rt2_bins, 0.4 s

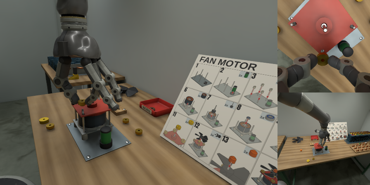R 400 -447 941, 3 -4 -100, 61 -79 4, 18, tips 0 -23 176, 30 95 176, 0 18 178, -30 102 174. Camera 223 -852 1111, 66 67 -33, 73 -69 5

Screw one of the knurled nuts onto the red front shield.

0 128 128 121 128 128 128 250 128 128 128 128 128 128 128 128 128 128 128 128
